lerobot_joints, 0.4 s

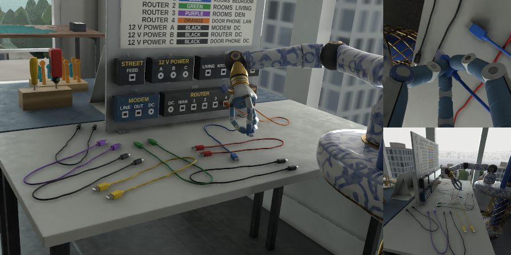R joints 16 87 80 82 -42 93 73, 384 252 888, -70 13 -71, 70 -11 -71, 7, tips 0 -7 145, 13 5 146, -13 4 146. Torso joints 543. Base. Camera -709 979 1315, 85 -41 -32, -41 -91 7
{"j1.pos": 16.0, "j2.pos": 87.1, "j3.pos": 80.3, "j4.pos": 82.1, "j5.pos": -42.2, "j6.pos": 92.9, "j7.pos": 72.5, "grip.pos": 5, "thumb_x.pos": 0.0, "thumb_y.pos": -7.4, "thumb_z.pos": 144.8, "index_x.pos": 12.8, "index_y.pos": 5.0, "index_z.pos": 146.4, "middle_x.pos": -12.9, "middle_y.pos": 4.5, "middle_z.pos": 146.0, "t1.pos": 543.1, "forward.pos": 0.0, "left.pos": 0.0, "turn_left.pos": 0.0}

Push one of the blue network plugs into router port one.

{"j1.pos": 17.6, "j2.pos": 86.8, "j3.pos": 80.4, "j4.pos": 81.5, "j5.pos": -40.8, "j6.pos": 90.4, "j7.pos": 75.1, "grip.pos": 4, "thumb_x.pos": 0.0, "thumb_y.pos": 4.6, "thumb_z.pos": 137.8, "index_x.pos": -13.7, "index_y.pos": -6.0, "index_z.pos": 128.4, "middle_x.pos": 13.1, "middle_y.pos": -5.5, "middle_z.pos": 129.1, "t1.pos": 543.1, "forward.pos": 0.0, "left.pos": 0.0, "turn_left.pos": 0.0}
